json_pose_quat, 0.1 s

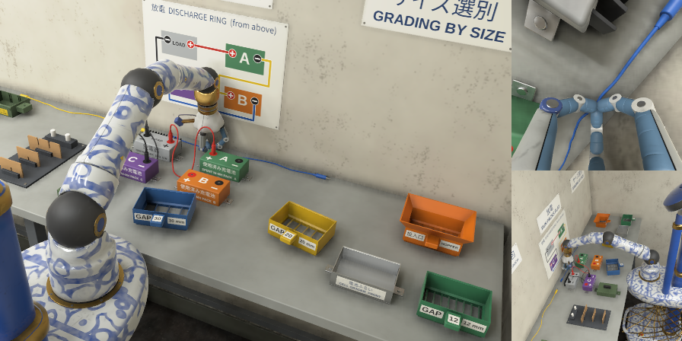R 698 17 852, 14 0 -99, 99 0 14, 1, tips 0 -8 133, 8 5 134, -8 5 134. Base. Camera -572 -617 1690, 79 30 -54, 39 -92 6
{"arm": {"position": [0.698, 0.017, 0.852], "rotation": [0.049, 0.704, 0.707, 0.047], "gripper": 0.001, "thumb": [0.000, -0.008, 0.133], "index": [0.008, 0.005, 0.134], "middle": [-0.008, 0.005, 0.134]}, "base": [0.000, 0.000, 0.000]}

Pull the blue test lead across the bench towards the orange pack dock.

{"arm": {"position": [0.697, 0.016, 0.858], "gripper": 0.000, "thumb": [0.000, -0.001, 0.129], "index": [-0.001, -0.001, 0.127], "middle": [0.001, -0.001, 0.128]}}
